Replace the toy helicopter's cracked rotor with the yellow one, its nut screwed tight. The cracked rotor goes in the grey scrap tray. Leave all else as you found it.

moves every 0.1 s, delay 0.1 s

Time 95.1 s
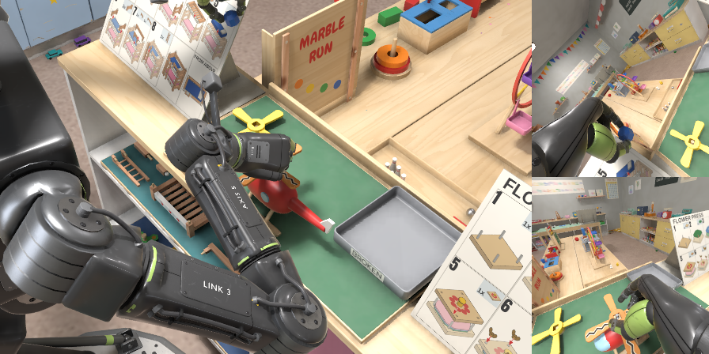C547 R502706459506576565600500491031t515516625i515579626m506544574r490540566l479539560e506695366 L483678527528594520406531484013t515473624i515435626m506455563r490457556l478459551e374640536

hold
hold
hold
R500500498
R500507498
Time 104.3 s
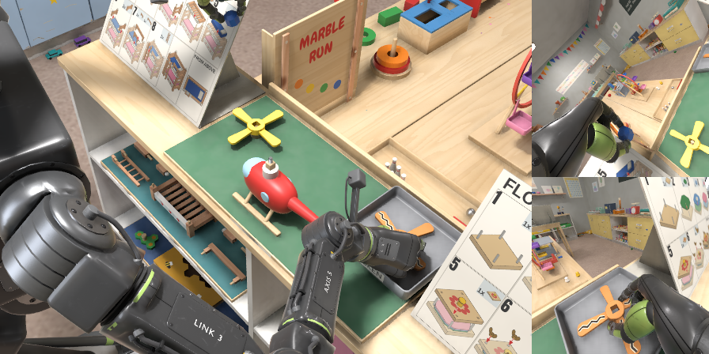C547 R561740435523576561594500465030t516516625i515576626m507545564r490543557l478541551e504694342 L483678527528594520406531484013t514473624i515435626m506455563r490457556l478459551e374640536

R500487500t499470497i500522499m500500506r500498507l500499504
R500473500t500484499i501511500m500500506r500500504l500499503
R500459499t500501500m500500505r500499503l500500502
R499451499t500507502m500499504r500500502l500500502e511481495
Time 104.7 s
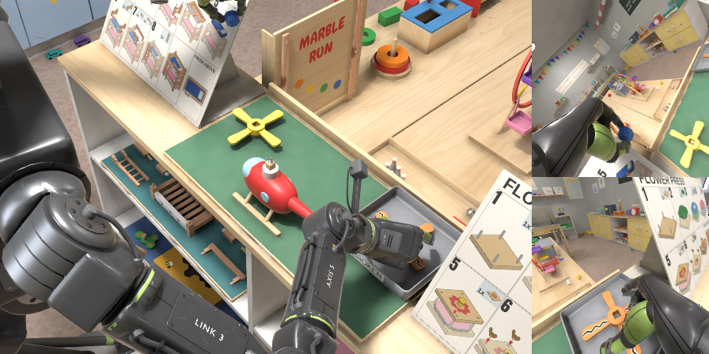C547 R561730435524576561594499465066t515490623i515597625m507544572r490541562l478539556e505691341 L483678527528594520406531484013t514473624i515435626m506455563r490457556l478459551e374640536

R498446500i500499500r500500502l500500502e513478497
R496446503500499501500t500503501r500500502e512480501
R488451513500498501500r500500502l501500502e511486511
R478459524500497500500t500501500e511492521
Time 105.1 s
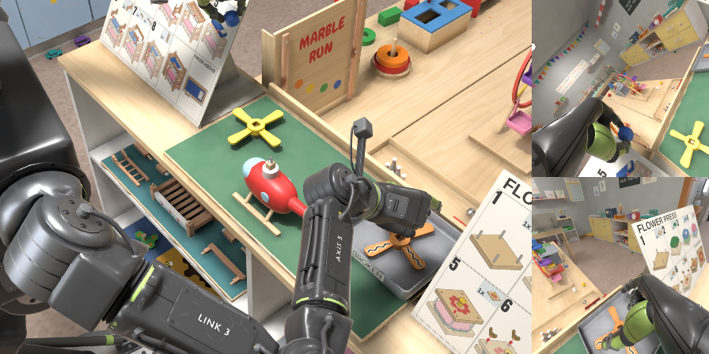C547 R559708437522576562594500466058t515496625i515596625m507543574r490541565l478539558e510683342 L483678526528594520406531484013t514473624i515435626m506455563r490457556l478459551e374640536

R470474533500496500500l501500502e508499530
R466487538500496500500e505505536
R463495541500496500500e502507539
R462498541500496500500r500499500e500508541
